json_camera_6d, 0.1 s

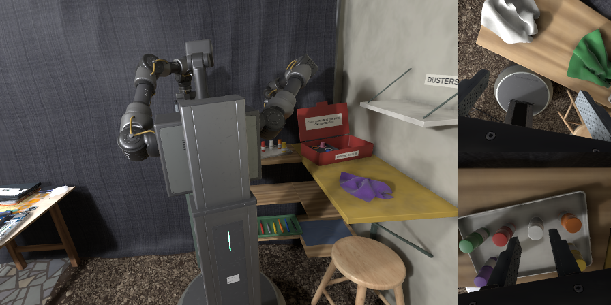R 263 -111 1470, 5 88 47, 97 -15 18, 36. L -229 -221 1345, 9 93 36, 97 -17 20, 110. Base. Camera 548, -8 -93 -36
{"right": {"position": [0.263, -0.111, 1.470], "rotation": [-0.231, -0.450, 0.863, 0.972, -0.155, 0.179], "gripper": 0.036}, "left": {"position": [-0.229, -0.221, 1.345], "rotation": [-0.246, -0.327, 0.912, 0.965, -0.166, 0.201], "gripper": 0.110}, "base": [0.000, 0.000, 0.000]}

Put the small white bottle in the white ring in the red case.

{"right": {"position": [0.263, -0.106, 1.472], "rotation": [-0.231, -0.450, 0.863, 0.972, -0.155, 0.179], "gripper": 0.036}, "left": {"position": [-0.229, -0.221, 1.345], "rotation": [-0.246, -0.327, 0.912, 0.965, -0.166, 0.201], "gripper": 0.110}, "base": [0.000, 0.000, 0.000]}
